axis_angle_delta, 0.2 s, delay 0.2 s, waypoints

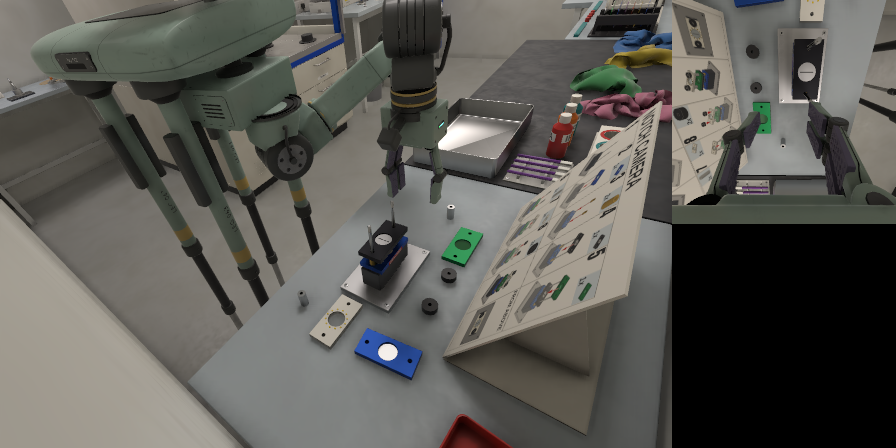R 562 -70 187, 1 0 -100, -99 15 -1, 60. Base. Camera 722 -529 532, -46 62 -64, 86 48 -16

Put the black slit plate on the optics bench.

position: -4.6 -4.4 -6.1; rotation: -0.16 0.48 0.86 0.7
base: 0.0 0.0 0.0
